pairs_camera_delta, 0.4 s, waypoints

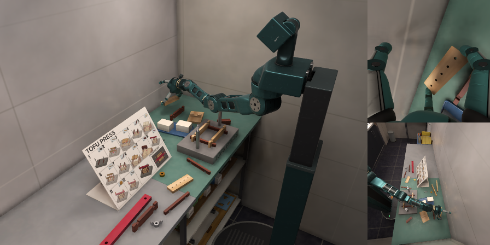R -104 -180 1970, -46 38 80, 52 85 -11, 148, tips 0 -89 150, 68 39 152, -70 41 152. Base. Camera 1001, -1 -85 -53

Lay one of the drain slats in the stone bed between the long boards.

position x=+0 y=-59 z=-37 rotation rx=+0.1 ry=+0.0 rz=+0.0 grip=-14 thumb thumb_x=+0 thumb_y=+0 thumb_z=+0 index index_x=-17 index_y=-10 index_z=+3 middle middle_x=+17 middle_y=-10 middle_z=+4 | base forward=+0 left=+0 turn_left=+0.0
